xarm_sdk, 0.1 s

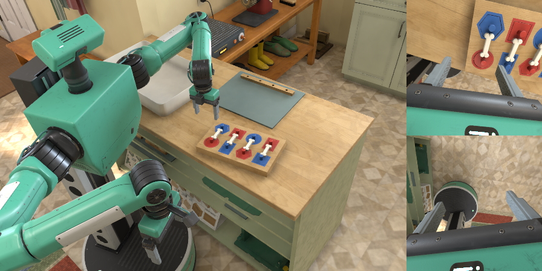R 523 -335 1133, 0 0 -100, 0 -100 0, 110. L 344 299 971, 0 -1 -100, 99 -15 0, 80. Base. Camera 850 -691 1882, -35 65 -68, 92 39 -10
right.set_servo_cartesian([523.3, -335.1, 1133.2, 179.9, 0.1, 0.0])
right.set_gripper_position(850)
left.set_servo_cartesian([344.5, 299.1, 971.2, 179.8, 0.4, 81.5])
left.set_gripper_position(622)
base.move(0.0, 0.0, 0.0)

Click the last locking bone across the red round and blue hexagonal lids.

finish()
